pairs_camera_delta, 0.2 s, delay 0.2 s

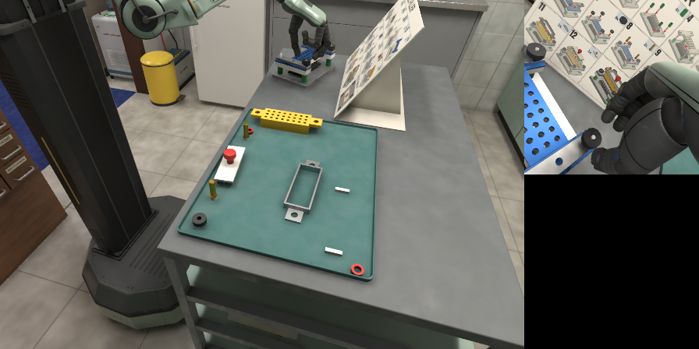R 134 -371 957, -1 74 67, 98 13 -12, 35, tips 21 30 149, 31 84 150, 8 84 150, -13 48 80. Camera 1370, 1 -74 -68

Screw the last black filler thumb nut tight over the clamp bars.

position x=-33 y=+41 z=-68 rotation rx=+0.1 ry=-4.4 rz=-4.0 grip=+1 thumb thumb_x=-1 thumb_y=-1 thumb_z=+0 index index_x=+0 index_y=+0 index_z=+0 middle middle_x=+0 middle_y=+1 middle_z=+0 ring ring_x=+0 ring_y=+0 ring_z=+0
